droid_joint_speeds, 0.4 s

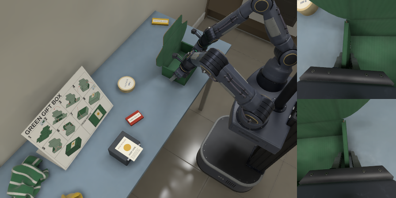R joints -27 48 -18 104 -50 14 58, 546 -101 26, 44 1 -90, 3 -100 0, 28. L joints -5 48 12 103 -84 42 79, 541 131 21, 42 17 -89, 1 -98 -18, 22. Torso joints 517. Base. Camera 138 986 1284, 30 -44 -85, -83 -56 0

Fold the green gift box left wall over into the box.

[0.00, 0.00, 0.00, 0.00, 0.00, 0.00, 0.00, 0.75, 0.03, -0.04, 0.00, 0.04, -0.03, -0.08, 0.05, 0.67, 0.000, 0.000, 0.000, 0.000]
